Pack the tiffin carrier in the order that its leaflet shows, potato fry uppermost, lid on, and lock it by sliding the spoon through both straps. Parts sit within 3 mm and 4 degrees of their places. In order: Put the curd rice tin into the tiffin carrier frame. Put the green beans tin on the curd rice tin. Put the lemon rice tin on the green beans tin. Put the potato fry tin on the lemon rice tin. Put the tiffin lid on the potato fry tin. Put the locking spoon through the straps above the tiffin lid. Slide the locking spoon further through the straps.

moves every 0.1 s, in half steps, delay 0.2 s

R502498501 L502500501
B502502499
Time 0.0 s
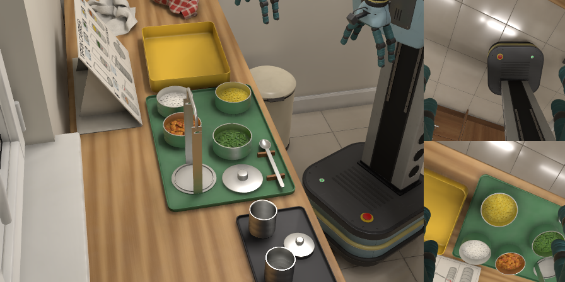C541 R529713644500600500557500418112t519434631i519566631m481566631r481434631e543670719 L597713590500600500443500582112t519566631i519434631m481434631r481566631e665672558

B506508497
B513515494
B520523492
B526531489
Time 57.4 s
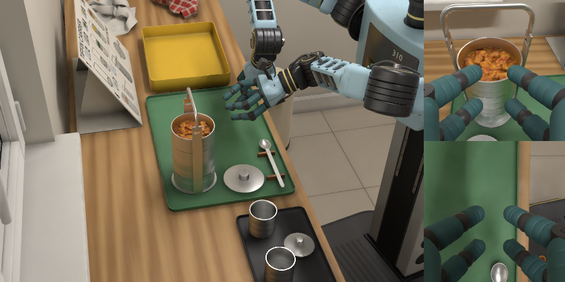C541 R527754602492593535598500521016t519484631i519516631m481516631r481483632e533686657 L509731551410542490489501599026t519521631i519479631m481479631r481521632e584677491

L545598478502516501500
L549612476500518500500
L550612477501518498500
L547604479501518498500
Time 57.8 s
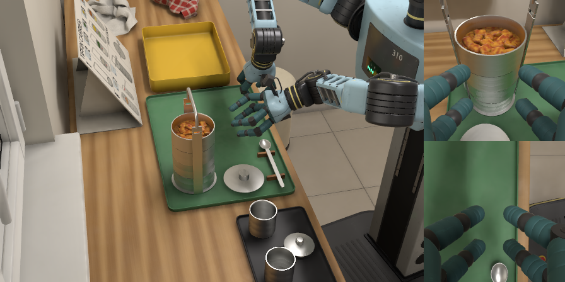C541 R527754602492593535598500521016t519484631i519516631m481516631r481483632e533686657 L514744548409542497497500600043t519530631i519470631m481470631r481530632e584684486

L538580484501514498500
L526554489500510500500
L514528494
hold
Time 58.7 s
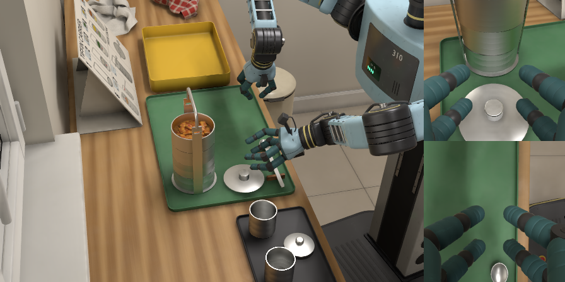C541 R527754602492593535598500521016t519484631i519516631m481516631r481483632e533686657 L523763545410542507508500600043t519530631i519470631m481470631r481530632e584692482

L497508501t500497499i500505499m500505499r500495499
L491520500t500489497i500516496m500517496r500483496
L481540502t500495499i500507499m500507499r500492499
L477554501t500488497i500517495m500517495r500482495
L477558501t500504502i500493502m500493502r500507502
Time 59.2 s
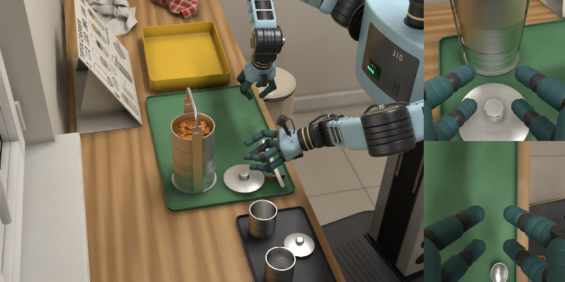C541 R527754602492593535598500521016t519484631i519516631m481516631r481483632e533686657 L522765545410542507508500600029t519523630i519478629m481479630r481522630e583694483

L484552501i500492502m500492502
L488540501
L493532501
Lt500501500r500502500
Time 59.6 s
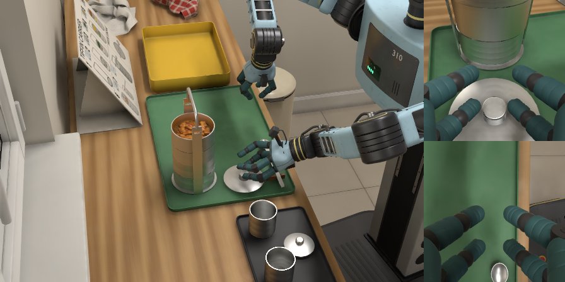C541 R527754602492593535598500521016t519484631i519516631m481516631r481483632e533686657 L517776545410542507508500600034t519525631i519476631m481476631r481524631e581702486

L500510500
hold
L503500499t500494500i500504500m500505500r500494500
hold
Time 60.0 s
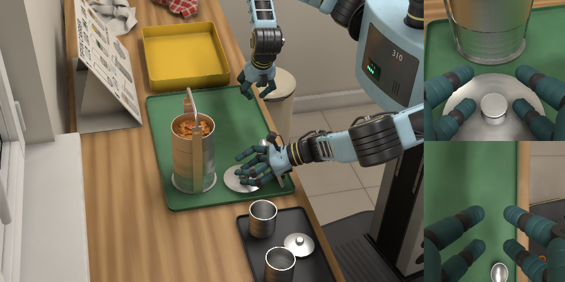C541 R527754602492593535598500521016t519484631i519516631m481516631r481483632e533686657 L516778545410542507508500600036t519526631i519474631m481474631r481526631e580703487

Li500505500m500505500
Lt500497500i500504500m500504500r500496500
Lt500497499m500504499r500496499
Lt500492497i500511497m500512496r500487496
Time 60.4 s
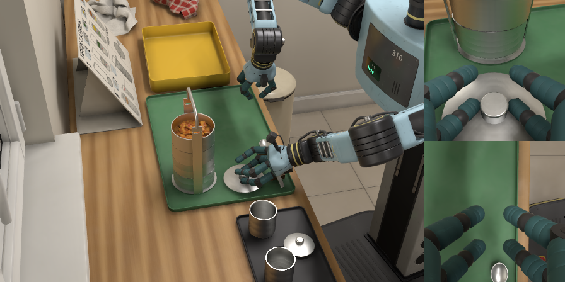C541 R527754602492593535598500521016t519484631i519516631m481516631r481483632e533686657 L516778545410542507508500600026t519521631i519478631m481479631r481521631e580704487

L503496499t500487495i500518493m500520492r500479492
L503488499r500480492
L503474499500498500500t500506502i500494502m500501500r500499500
L503448499500496500500t500510504i500488505m500501501r500500501
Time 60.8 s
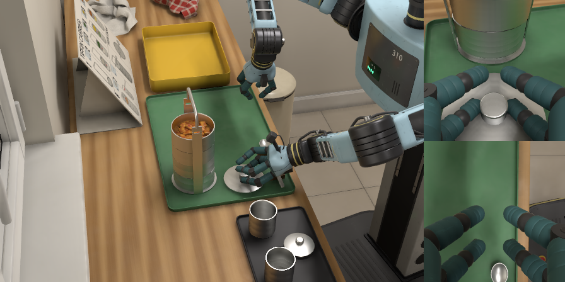C541 R527754602492593535598500521016t519484631i519516631m481516631r481483632e533686657 L517778545410542507508500600000t519509627i519493626m481481631r481519631e580703487

L503422499500492500500
L502398501500492500500r500499499
L502384501500490500500m500503500r500498499
L502374501500490500500
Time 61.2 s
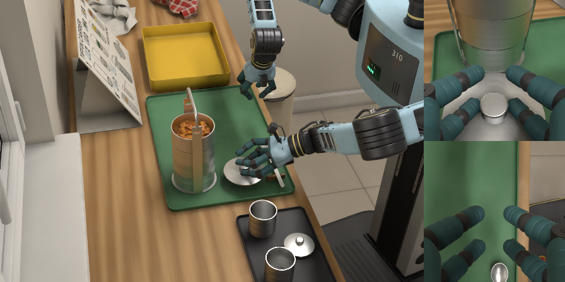C541 R527754602492593535598500521016t519484631i519516631m481516631r481483632e533686657 L517769545410543505505500600019t519518631i519483630m481479632r481521632e581698486

L500372500502488501500m500504499r500497499
L500370500499490502500e531428493
L496374503499488502500r500496499
L482396518499488502500
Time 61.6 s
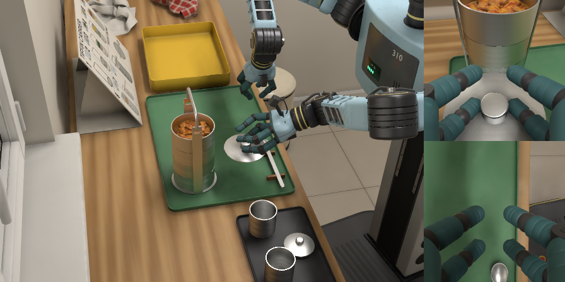C541 R527754602493593535598500521016t519484631i519516631m481516631r481483632e533686657 L516748545410543499499499600021t519518631i519481631m481480632r481521631e585685484

L464424531500486500500m500504498
L459456535500488500500r500495499
L466476530500490500500m500505498
L483490516
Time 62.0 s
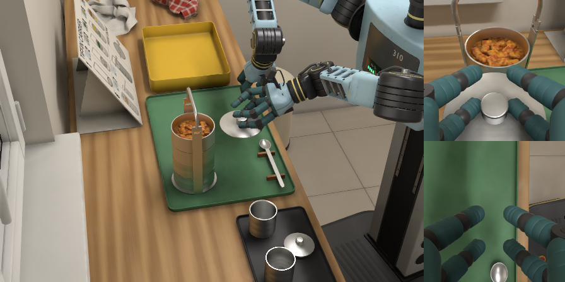C541 R527754602492593535598500521016t519484631i519516631m481516631r481483632e533686657 L512732548410543493492500600021t519518631i519481631m481480632r481521631e587676487

Lr500494498
hold
L503498499
hold
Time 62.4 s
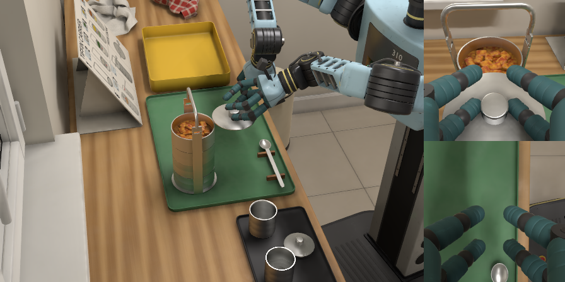C541 R527754602492593535598500521016t519484631i519516631m481516631r481483632e533686657 L509730551410543489488500599021t519518631i519481631m481480631r481520631e584675492

Lm500506498r500494498
L496500498
L486500493501500503500
L466502487
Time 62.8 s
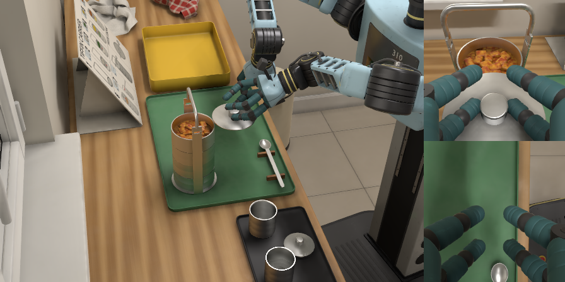C541 R527754602492593535598500521016t519484631i519516631m481516631r481483632e533686657 L509730551410543490488500599021t519518631i519481631m481480631r481520631e584675492

L441502483500500504500m500507498r500493498
L426504482499500506500e488512514
L421504484e487504525
L422502485500502504500e486504527
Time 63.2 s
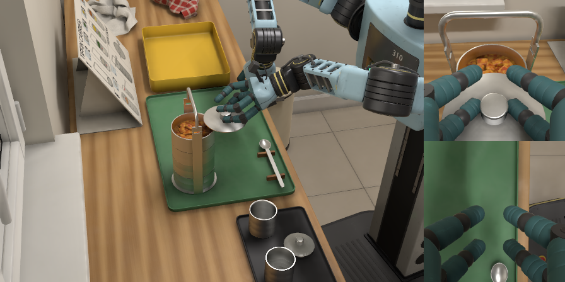C541 R527754602492593535598500521016t519484631i519516631m481516631r481483632e533686657 L500731549409541489488500599021t519518631i519481631m481480631r481520631e583677493

L425498488500502504500
L436500489m500508498
L454504494500500504500
L475504496501500503500r500492498
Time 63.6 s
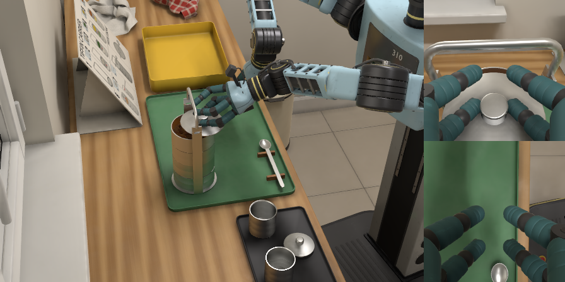C541 R527754602492593535598500521016t519484631i519516631m481516631r481483632e533686657 L486731546408539489489500599021t519518631i519481631m481480631r481520631e580678497

L492504498
L503500499
L507500499m500508498
L507500499m500509498
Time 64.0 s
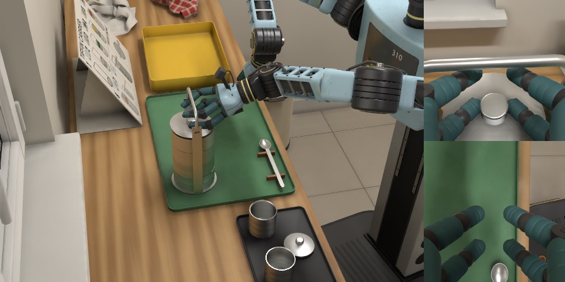C541 R527754602492593535598500521016t519484631i519516631m481516631r481483632e533686657 L483732546408538489488500599021t519518631i519481631m481480631r481520631e579680499

L504502500502500496500
L501504498501500494500r500491498
L498504499502500492500
L498502499501500494500t500508500i500493500m500501498r500499499
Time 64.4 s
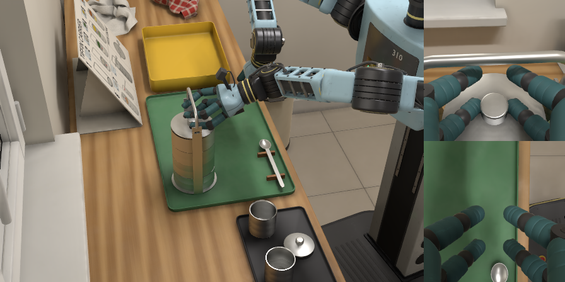C541 R527754602492593535598500521016t519484631i519516631m481516631r481483632e533686657 L483733546408539490488499599021t519518631i519481631m481481631r481520631e579680498

L501500498500500496500m500500498r500500498
Lt500506500m500499498r500502498
Li500497500m500498499r500502499
Lm500497500r500503500
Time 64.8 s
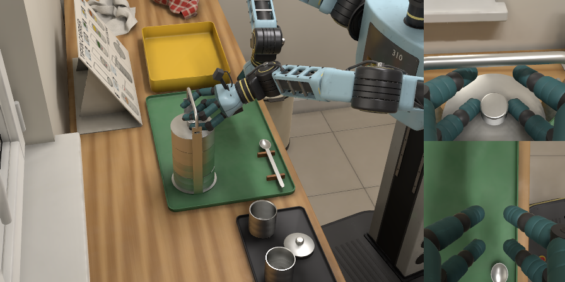C541 R527754602492593535598500521016t519484631i519516631m481516631r481483632e533686657 L483733546410542490488499599034t519526631i519476631m481479630r481521630e579680499

Lm500496501r500503501
Lm500496501r500503501
Lr500503501
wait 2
L515498501
L530496502
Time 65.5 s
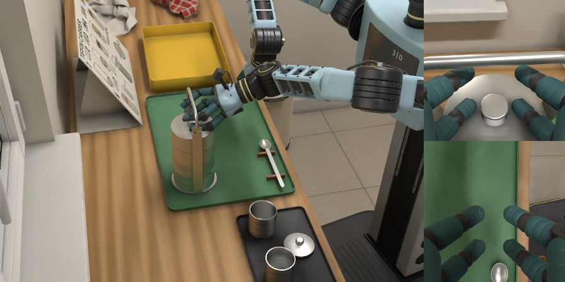C541 R527754602492593535598500521016t519484631i519516631m481516631r481483632e533686657 L483733546410542490488499599035t519526631i519474631m481474631r481526631e579680499

L556494504
L578492502501502503500
L589496494503510511500
L589502485508518520500
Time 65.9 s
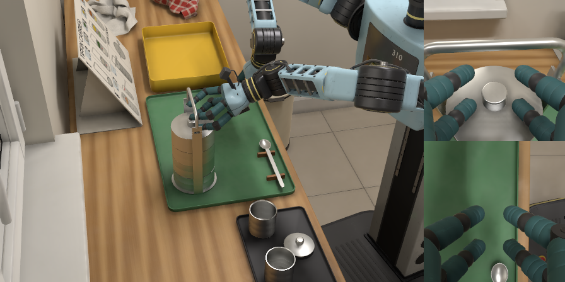C541 R527754602493593535598500521016t519484631i519516631m481516631r481483632e533686657 L488733547410542490489499599035t519526631i519474631m481474631r481526631e580678497

L584510478511526526500
L576516474514528530500
L562520471513530532500
L544524471513530532500
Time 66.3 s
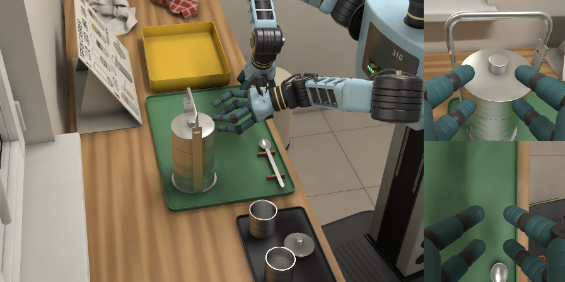C541 R527754602493593535598500521016t519484631i519516631m481516631r481483632e533686657 L504733544405530504502494600036t519526631i519474631m481474631r481526631e588679483

L530526473513530532500
R504500497 L519528476515530532500
R506502489 L512528477515530532500e535586446
R508508475 L507530474513530532500e539596451
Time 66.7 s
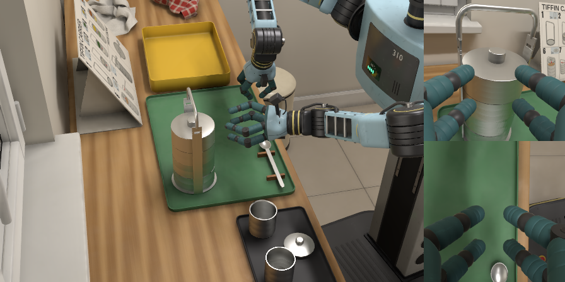C541 R527754602492593535598500521016t519484631i519516631m481516631r481483632e533686657 L510737540403511522521488597036t519526631i519474631m481474631r481526631e594689472

R515516449 L504532471513530532500e537594459
R522524423e471494413 L502536470511530531500e535592471
R529530400e469496387 L500534470511528531500e527582483
R534534387 L500532473509526527500e513564496
